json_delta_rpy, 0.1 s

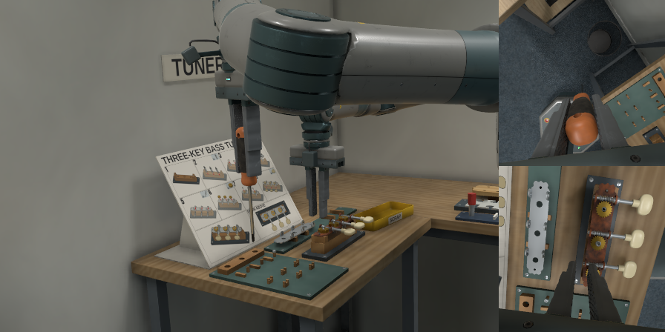R 543 -76 101, 1 0 -100, -99 14 -1, 18. L 502 349 300, -1 -1 -100, 80 -59 0, 33. Base. Camera 67 1153 475, 47 -86 -19, -88 -46 -6

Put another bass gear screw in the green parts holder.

{"right": {"position": {"x": -5.2, "y": -5.3, "z": -1.3}}, "left": {"grip": 0.18}}
